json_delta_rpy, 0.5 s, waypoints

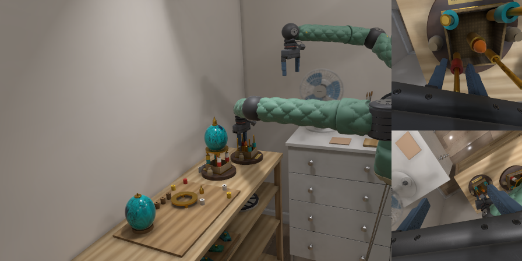R 727 -145 1328, 0 0 -100, 0 100 0, 110. L 993 -21 905, 0 0 -100, 1 100 0, 36. Base. Camera -373 1497 1644, 73 -62 -30, -67 -74 -9

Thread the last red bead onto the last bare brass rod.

{"right": {"position": {"x": -0.5, "y": -0.3, "z": 0.3}}, "left": {"position": {"x": 3.2, "y": 9.4, "z": 84.1}}}
